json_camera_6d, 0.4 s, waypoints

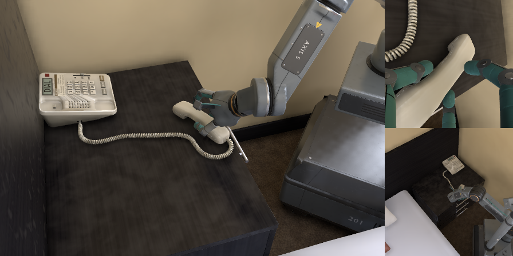R 29 -35 1004, -52 12 84, 39 -84 37, 47, tips 0 -32 146, 27 16 145, -27 15 145. Camera 815, 1 -74 -68
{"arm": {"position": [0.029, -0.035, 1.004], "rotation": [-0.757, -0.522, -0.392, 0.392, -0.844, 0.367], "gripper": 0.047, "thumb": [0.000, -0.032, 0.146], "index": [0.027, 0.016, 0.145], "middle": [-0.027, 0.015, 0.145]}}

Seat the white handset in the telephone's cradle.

{"arm": {"position": [0.029, -0.035, 1.004], "rotation": [-0.758, -0.522, -0.392, 0.391, -0.844, 0.367], "gripper": 0.012, "thumb": [0.000, -0.015, 0.140], "index": [0.006, 0.003, 0.136], "middle": [-0.006, 0.003, 0.136]}}
